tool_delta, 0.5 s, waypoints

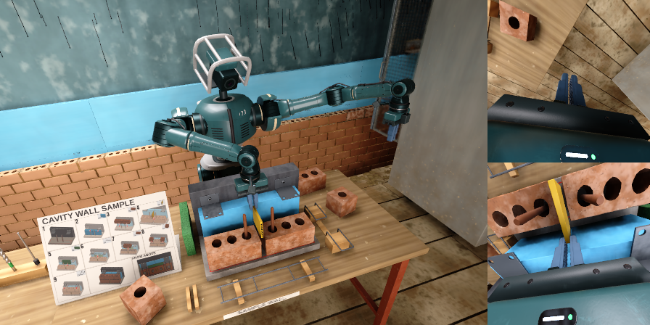R -11 627 748, 2 100 0, -96 2 -26, 7. L 583 510 994, 0 100 1, 80 0 59, 5. Base. Camera 1555, -4 51 86, 100 7 0

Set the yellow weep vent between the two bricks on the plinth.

R501501549500500500493 L500500500500500500503 B500500500
